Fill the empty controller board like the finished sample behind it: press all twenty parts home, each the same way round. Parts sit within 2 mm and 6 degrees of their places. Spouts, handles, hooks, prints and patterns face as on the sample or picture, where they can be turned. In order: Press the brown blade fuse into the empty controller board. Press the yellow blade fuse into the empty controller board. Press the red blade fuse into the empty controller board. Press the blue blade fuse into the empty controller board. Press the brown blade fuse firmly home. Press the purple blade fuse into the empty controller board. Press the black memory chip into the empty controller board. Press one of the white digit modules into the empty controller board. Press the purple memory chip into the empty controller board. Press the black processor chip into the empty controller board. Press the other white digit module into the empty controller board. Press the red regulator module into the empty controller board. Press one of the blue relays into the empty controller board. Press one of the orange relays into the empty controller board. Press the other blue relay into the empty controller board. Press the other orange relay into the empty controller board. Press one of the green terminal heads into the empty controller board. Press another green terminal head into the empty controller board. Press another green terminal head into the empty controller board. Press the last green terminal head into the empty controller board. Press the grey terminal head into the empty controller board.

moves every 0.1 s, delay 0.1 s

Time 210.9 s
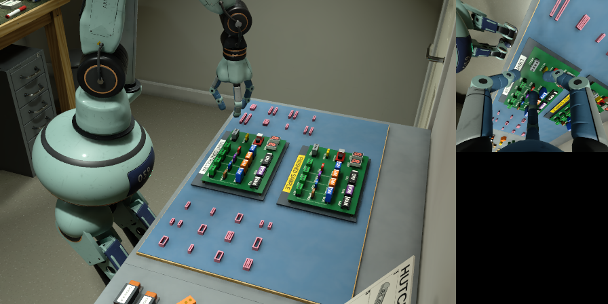C535 R505674555500600501594500465045t500469646i525516646m475516646e440553547

R489480500
R495490500
hold
hold
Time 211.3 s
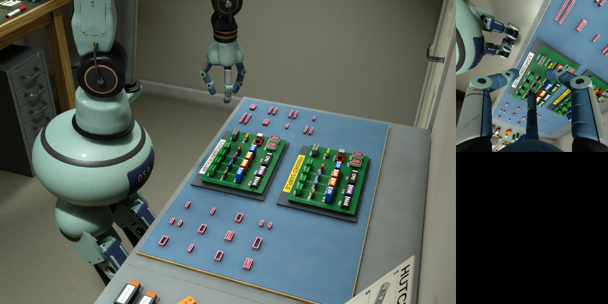C535 R500664555500600501594500466050t500467647i528517647m472516647e429552546

hold
R500500500
hold
hold
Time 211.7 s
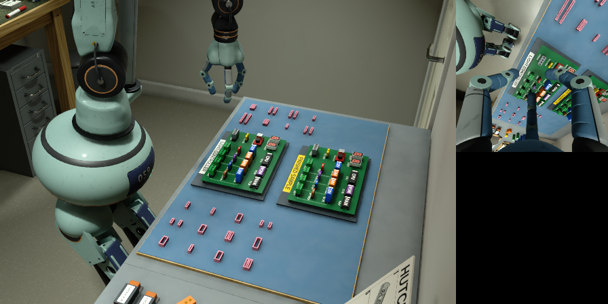C535 R500664555499600501594501465050t500467647i529517647m472516647e429552546

hold
hold
hold
hold
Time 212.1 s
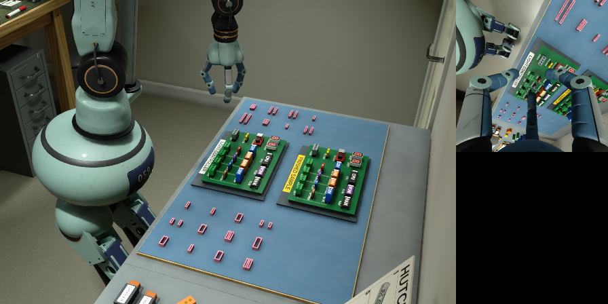C535 R500664555499600501594501465050t500467647i529517647m472516647e429552546

hold
hold
hold
hold
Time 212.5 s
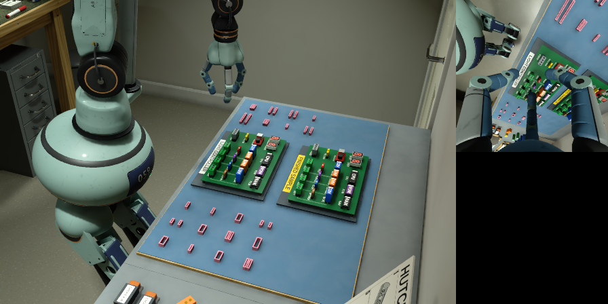C535 R500664555499600501594501465050t500467647i529517647m472516647e429552546

done
